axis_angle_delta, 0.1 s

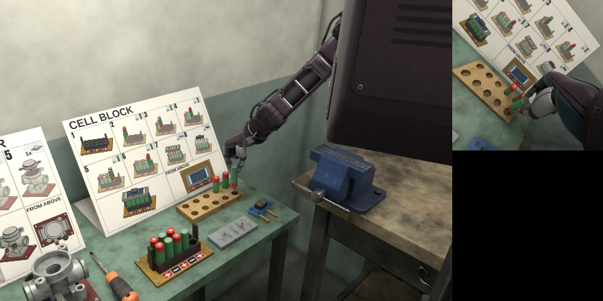R 397 -415 910, 0 0 -100, 95 -30 0, 5, tips 12 27 105, 13 53 105, 6 37 56, -8 33 51, -17 33 46. Camera 79 393 1415, 35 -81 -47, -92 -40 2

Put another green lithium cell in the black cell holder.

position: 0.6 3.5 2.4; rotation: 0.01 0.00 1.00 7.5; gripper: 0.0; thumb: 0.0 0.8 -0.2; index: 0.1 -0.8 -0.2; middle: 0.0 0.0 0.0; ring: 0.0 0.0 -0.1; little: 0.0 0.0 0.0
